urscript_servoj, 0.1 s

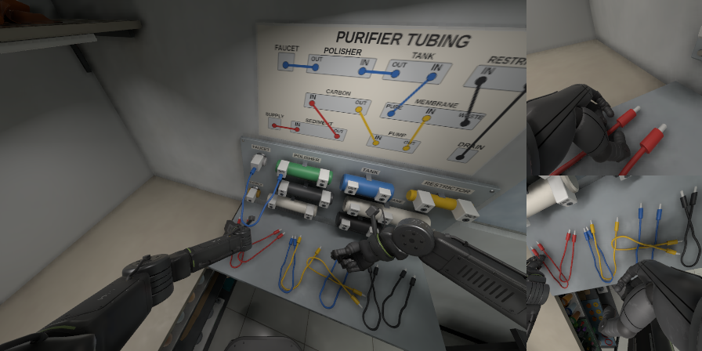R joints -8 70 -13 129 89 -63 112, 335 -190 240, -9 95 -31, 17 -29 -94, 14, tips 14 20 91, 14 59 91, 5 36 62, -8 34 55, -18 33 50. L joints 38 15 -79 62 -7 -67 152, 571 117 5, 49 -23 -84, -42 -91 0, 15, tips 14 -20 91, 14 -58 92, 6 -37 63, -8 -34 55, -18 -33 50. Torso joints 850. Base. Head 0 44. Camera 136 -2 745, 72 0 -69, 0 -100 0
servoj([-0.1423, 1.2256, -0.2255, 2.2447, 1.5607, -1.1063, 1.9567]) # right
rq_move(209) # right
set_thumb([0.014, 0.020, 0.091]) # right
set_index([0.014, 0.059, 0.091]) # right
set_middle([0.005, 0.036, 0.062]) # right
set_ring([-0.008, 0.034, 0.055]) # right
set_little([-0.018, 0.033, 0.050]) # right
servoj([0.6576, 0.2617, -1.3754, 1.0738, -0.1305, -1.1630, 2.6495]) # left
rq_move(208) # left
set_thumb([0.014, -0.020, 0.091]) # left
set_index([0.014, -0.058, 0.092]) # left
set_middle([0.006, -0.037, 0.063]) # left
set_ring([-0.008, -0.034, 0.055]) # left
set_little([-0.018, -0.033, 0.050]) # left
set_torso([0.850])
set_base([0.000, 0.000, 0.0000])
set_head([-0.0011, 0.7594])

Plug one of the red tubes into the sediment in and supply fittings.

set_index([0.014, 0.058, 0.091]) # right
set_middle([0.005, 0.036, 0.063]) # right
set_ring([-0.008, 0.034, 0.056]) # right
set_little([-0.017, 0.033, 0.050]) # right
servoj([0.6549, 0.2385, -1.3754, 1.0227, -0.1395, -1.1346, 2.6577]) # left
set_ring([-0.008, -0.034, 0.054]) # left
set_little([-0.017, -0.033, 0.049]) # left
set_head([-0.0026, 0.7598])
